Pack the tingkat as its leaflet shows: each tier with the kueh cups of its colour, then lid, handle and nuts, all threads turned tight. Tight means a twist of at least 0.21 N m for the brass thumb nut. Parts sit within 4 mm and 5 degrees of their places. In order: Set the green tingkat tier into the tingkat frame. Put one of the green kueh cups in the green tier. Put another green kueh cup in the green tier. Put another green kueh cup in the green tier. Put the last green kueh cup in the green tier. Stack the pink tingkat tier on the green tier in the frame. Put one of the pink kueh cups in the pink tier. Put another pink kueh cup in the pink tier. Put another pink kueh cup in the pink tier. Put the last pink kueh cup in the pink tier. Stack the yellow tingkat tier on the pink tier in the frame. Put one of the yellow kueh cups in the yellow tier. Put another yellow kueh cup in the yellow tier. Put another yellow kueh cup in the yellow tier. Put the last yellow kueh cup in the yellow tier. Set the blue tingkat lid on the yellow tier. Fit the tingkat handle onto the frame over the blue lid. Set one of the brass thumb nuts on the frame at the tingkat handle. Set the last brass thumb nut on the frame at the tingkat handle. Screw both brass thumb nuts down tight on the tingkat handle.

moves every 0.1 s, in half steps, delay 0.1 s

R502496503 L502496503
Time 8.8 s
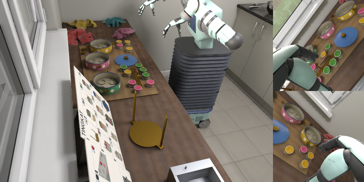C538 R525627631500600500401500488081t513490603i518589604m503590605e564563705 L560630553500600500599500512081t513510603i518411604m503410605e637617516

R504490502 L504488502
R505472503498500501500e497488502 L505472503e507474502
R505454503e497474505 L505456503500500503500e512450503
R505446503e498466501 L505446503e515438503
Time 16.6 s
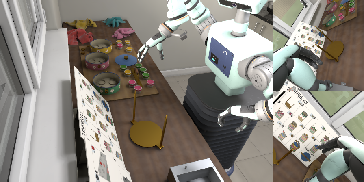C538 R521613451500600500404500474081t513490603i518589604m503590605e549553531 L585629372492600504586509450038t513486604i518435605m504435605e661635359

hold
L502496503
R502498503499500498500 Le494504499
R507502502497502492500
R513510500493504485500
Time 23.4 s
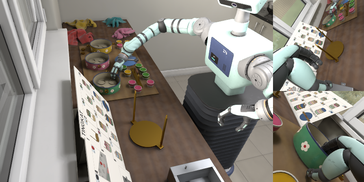C538 R477688521479592466452460422025t513520604i518559605m504558605e551631594 L585628372492600504586509450038t513486604i518435605m504435605e661635359

R501496502t500504500i500497500m500496500
Rt500508500i500496501m500495501
Rt502515496i500496500m500495500
Rt502516496i500496500m500496500
Rt503515495i500495499
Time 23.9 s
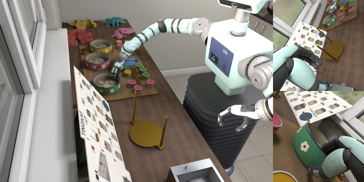C538 R477688521479592466452460422011t514531603i518555606m504553606e551631594 L585628372492600504586509450038t513486604i518435605m504435605e661635359

Rt502511496i500496500
Rt502510496
Rt501510496i500496500
Rt501511495i500494499m500498499
Ri500493498
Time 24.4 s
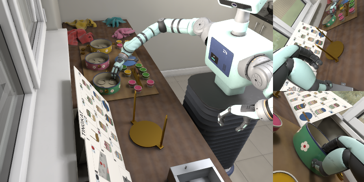C538 R477688521479592466452460422000t516541600i518553606m504552606e551631594 L585628372492600504586509450038t513486604i518435605m504435605e661635359

Rt500510495i500491497m500496498
hold
R503494500m500495498
R503482500
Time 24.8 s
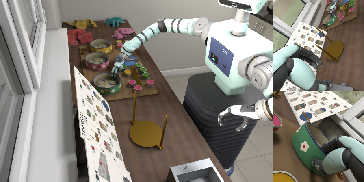C538 R477688521480592466452461422000t515542600i518551606m503552605e551631594 L585628372492600504586509450038t513486604i518435605m504435605e661635359

R501466502
R501448502
R503432500
R505414496498498501500
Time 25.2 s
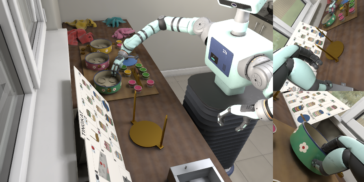C538 R477682521480592467452461421000t515541600i519551605m503552605e551626596 L585628372492600504586509450038t513486604i518435605m504435605e661635359

R509404488498496501500
R516404472497494500500e497442502
R524408459497490500500e489444493
R531414445498488501500
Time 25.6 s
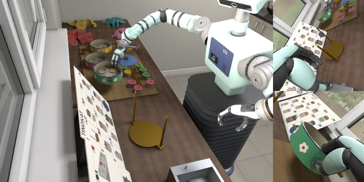C538 R479663518480592466454460420000t515541600i519551605m503552605e550613597 L585628372492600504586509450038t513486604i518435605m504435605e661635359

R536422436498486501500
R538424432498486501500
R539426434497486500500
R539428434497486500500
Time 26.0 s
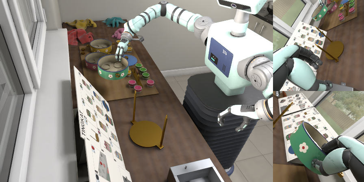C538 R485646504483592464462460416000t515541600i519551605m503552606e548603594 L585628372492600504586509450038t513486604i518435605m504435605e661635359

R540432431498486501500
R542442424498484501500e471476459
R545458419497482500500e467480452
R549474413497482500500
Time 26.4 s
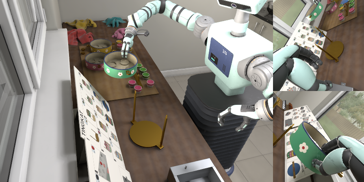C538 R494632488487592463472460413000t515541600i519551605m503552606e543597588 L585628372492600504586509450038t513486604i518435605m504435605e661635359

R551486412498482501500
R551494412498482501500
R551494412497482500500
R551496412497480500500
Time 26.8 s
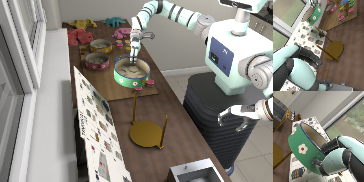C538 R504629468493592461484461409000t514541601i519551605m503552606e535595575 L585629372492600504586509450038t513486604i518435605m504435605e661635359

R551494412497480500500e472500425
R549496416497482500500
R544498423498484501500
R536510439498488501500
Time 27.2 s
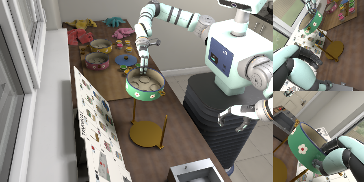C538 R515629448499592461497461408000t514541601i519551605m503552606e528595558 L585629372492600504586509450038t513486604i518435605m504435605e661635359

R526524459497492500500
R514526482496496501500
R505522496
R502512503
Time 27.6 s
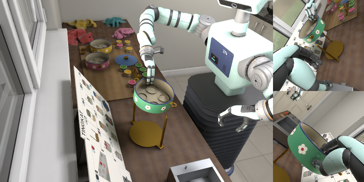C538 R521634437502592461504461408000t514541601i519551605m503552606e526598549 L585629372492600505586509450038t513486604i518435605m504435605e661635359

hold
R502496503
hold
hold
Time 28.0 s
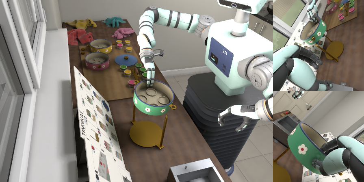C538 R521636437501592460504460408000t514541601i519551605m503552606e526599548 L585628372492600504586509450038t513486604i518435605m504435605e661635359

hold
hold
R502496506
hold
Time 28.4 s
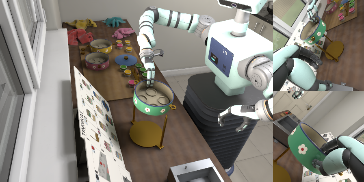C538 R521636437501592460504460408000t514541601i519551605m503552606e526599548 L585629372492600505586509450038t513486604i518435605m504435605e661635359

hold
hold
R502498503496504498500
R502502503496508498500
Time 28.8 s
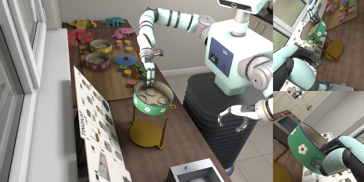C538 R521636438501592460504460408000t514541601i519551605m503552606e526599549 L585629372492600504586509450038t513486604i518435605m504435605e661635359

R502506503498512497500
R505508503496514495500e506464498
R507516505493514495500e505470493
R505524506495512497500e500500500
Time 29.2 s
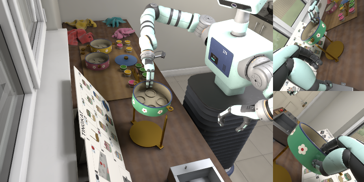C538 R521639438500591458495458409000t514541601i519551605m503552606e527594549 L585629372492600504586509450038t513486604i518435605m504435605e661635359

R504524505498508497500e495526504
R502518503e495528497
R502510503
hold
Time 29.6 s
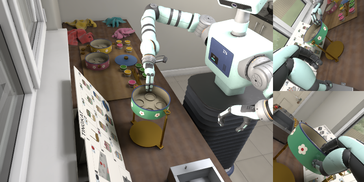C538 R521644438500590457488457410000t514541601i519551605m503552606e526596549 L585629372492600504586509450038t513486604i518435605m504435605e661635359

hold
hold
hold
R501508502
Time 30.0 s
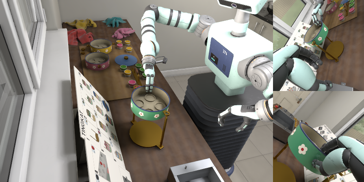C538 R521645438500590457488457410000t514541601i519551605m503552606e526597549 L585629372492600504586509450038t513486604i518435605m504435605e661635359

R501522502
R502526503
R502526503
R502530503
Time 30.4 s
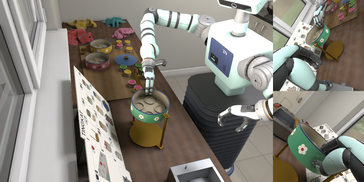C538 R521649438500590457488457410000t514541601i519551605m503552606e526601549 L585629372492600505586509450038t513486604i518435605m504435605e661635359

R502534503497500500500
R501546502
R501558502496500498500
R501568504
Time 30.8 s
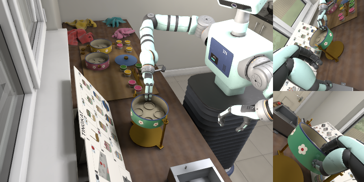C538 R521659438500590457488457411000t514541601i519551605m503552606e525611548 L585628372492600504586509450038t513486604i518435605m504435605e661635359

R501576504496500498500
R501574504494502499500
R502566503496502498500
R502552503496500498500
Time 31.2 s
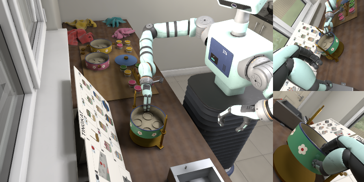C538 R521676438501589454487455412000t514541601i519551605m503552606e527626548 L585629372492600504586509450038t513486604i518435605m504435605e661635359

R502538503
R502526503
R502518503
R501508502
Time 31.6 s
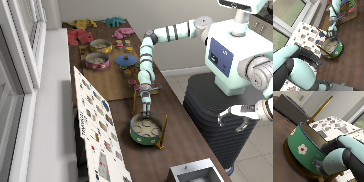C538 R521686438502588453487454412000t514541601i519551605m503552606e529633547 L585629372492600504586509450038t513486604i518435605m504435605e661635359

R501500502
hold
hold
R502498503500500500500t501506498i500496499m500499500
Rt500499500i500499500m500499500
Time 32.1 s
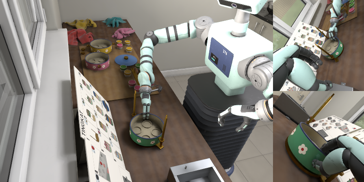C538 R521687438502588453487454412000t514541601i519551605m503552606e529634547 L585629372492600504586509450038t513486604i518435605m504435605e661635359

Ri500501500m500501500
Rt500498500i500501500m500501500
R500498503t500498500i500502500m500502500
R500494503t500497500i500502499m500503499
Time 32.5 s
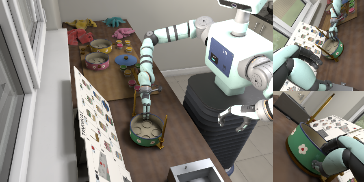C538 R521687438502589454487454412002t514539601i519553606m503553606e529634547 L585629372492600505586509450038t513486604i518435605m504435605e661635359

R501478502t500486502i499508499m500508499
R501458502t499479503i499514499m500512499
R502432503t499475503i499517500m500516500
R502410503t499480502
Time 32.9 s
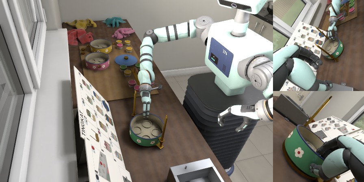C538 R521683438502589454487454412021t513528603i518561605m503561605e528631548 L585629372492600504586509450038t513486604i518435605m504435605e661635359

R503396500t500487501
R503390500m500502500
R504388502
R502390506
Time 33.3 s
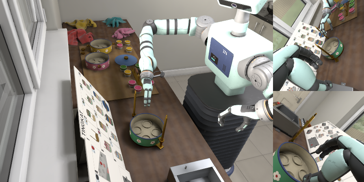C538 R521662438502589454487454412052t513508605i518572605m503572605e525615549 L585629372492600505586509450038t513486604i518435605m504435605e661635359

R496396524502506499500
R487410545503516498500
R481444573505524493500e520460568
R474480597505530491500e524488583
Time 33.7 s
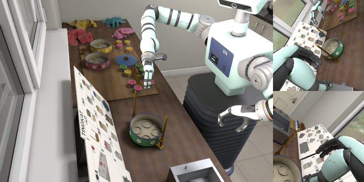C538 R520640442500589455481455413053t513507605i518572605m503572605e527596555 L585629372492600505586509450038t513486604i518435605m504435605e661635359

R470498605505534491500e529502589
R469506606507536489500
R467510604507536489500
R467516604505536491500
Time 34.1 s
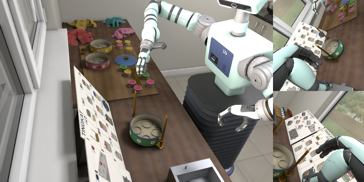C538 R513638465496591459457461419053t513507605i518572605m503572605e534595574 L585628372492600505586509450038t513486604i518435605m504435605e661635359

R466522603504536489500
R463528602504536489500
R461532599503534490500
R464536597501534489500
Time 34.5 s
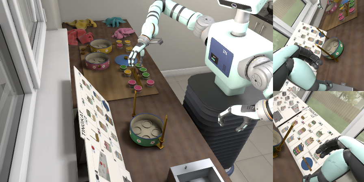C538 R505643487492593463433468433053t513507605i518572605m503572605e544596589 L585628372492600505586509450038t513486604i518435605m504435605e661636359

R464538597501534489500
R467538597501534489500
R470538597500534490500
R473538598498534491500
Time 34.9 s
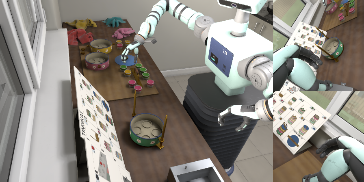C538 R497651509491593465416475453053t513507605i518572605m503572605e554597599 L585628372492600505586509450038t513486604i518435605m504435605e661635359

R475538598497536490500
R477538600497536490500
R479540600497534490500
R481544596498532491500
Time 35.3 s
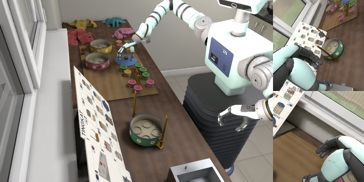C538 R491660531489593466404481478053t513507605i518572605m503572605e562597604 L585628372492600504586509450038t513486604i518435605m504435605e661635359

R485556575498526494500e502510503
R492564552498518497500e490518497
R495556527499510498500e489524499
R500540510
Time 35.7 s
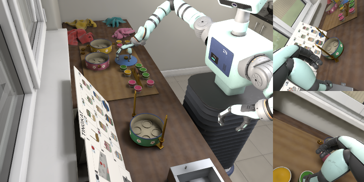C538 R488673547487593465401485497053t513507605i518572605m503572605e564598606 L585628372492600504586509450038t513486604i518435605m504435605e661635359

R502518503
hold
R502498499
R502498499
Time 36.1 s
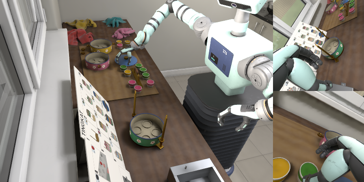C538 R488679549487593466401486499053t513507605i518572605m503572605e563602606 L585628372492600504586509450038t513486604i518435605m504435605e661635359

R502500499
R502514499
R502530499
R500536500
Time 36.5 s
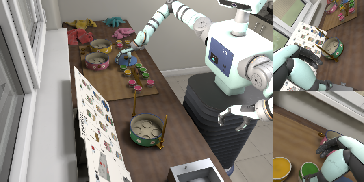C538 R488681548487593466401486498053t513507605i518572605m503572605e562603606 L585628372492600504586509450038t513486604i518435605m504435605e661635359

R501534502
R504520502
R503504500
hold
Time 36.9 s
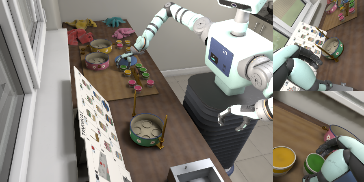C538 R488688548487593466401486499053t513507605i518572605m503572605e561608605 L585628372492600504586509450038t513486604i518435605m504435605e661635359

hold
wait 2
R502498499
hold
R502496499
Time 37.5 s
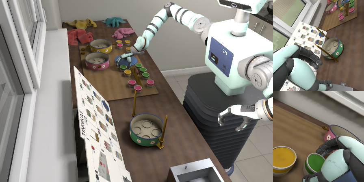C538 R488688548487593466401486499053t513507605i518572605m503572605e560608605 L585628372492600504586509450038t513486604i518435605m504435605e661635359

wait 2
Rt500502500i500496500m500497500
Rt500504500i500494500m500495500
Rt500504500m500495500
Rt500504500i500495500m500495500
Rt500504500i500495500m500495500
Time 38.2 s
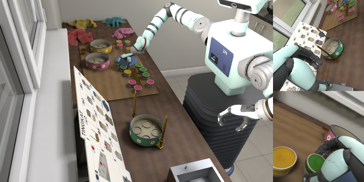C538 R488688548487593466401486499046t513510605i518567605m503568605e560608605 L585628372492600504586509450038t513486604i518435605m504435605e661635359

Rt500504500i500495500m500495500
Rt500499500i500496500m500495500
Rt500502500i500499500m500499500
Rt500508499i500498500m500499499
